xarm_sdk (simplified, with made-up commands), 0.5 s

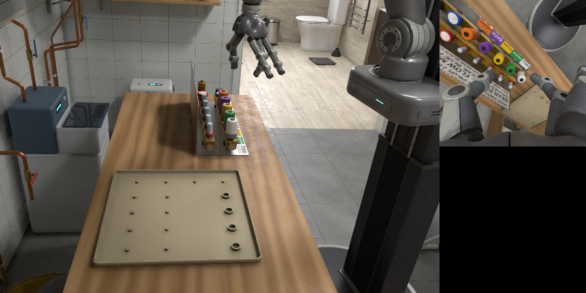R 404 -310 269, 0 0 -100, -49 87 0, 75, tips 0 -51 176, 30 124 157, 0 48 178, -30 124 157. Base. Camera 891 944 677, -28 -84 -47, -96 28 6
arm.set_servo_cartesian([403.6, -310.1, 269.5, -179.8, -0.1, -150.5])
arm.set_gripper_position(418)
arm.move_thumb(0.0, -50.5, 175.9)
arm.move_index(30.3, 124.3, 157.1)
arm.move_middle(0.0, 47.6, 177.7)
arm.move_ring(-30.3, 124.2, 157.3)
base.move(0.0, 0.0, 0.0)

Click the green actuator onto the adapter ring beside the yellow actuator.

arm.set_servo_cartesian([398.6, -312.0, 279.9, -180.1, -0.2, -150.5])
arm.set_gripper_position(420)
arm.move_thumb(0.0, -50.5, 176.2)
arm.move_index(30.3, 124.6, 156.9)
arm.move_middle(0.0, 48.0, 177.8)
arm.move_ring(-30.3, 123.4, 158.0)
base.move(-0.1, 0.0, 0.0)
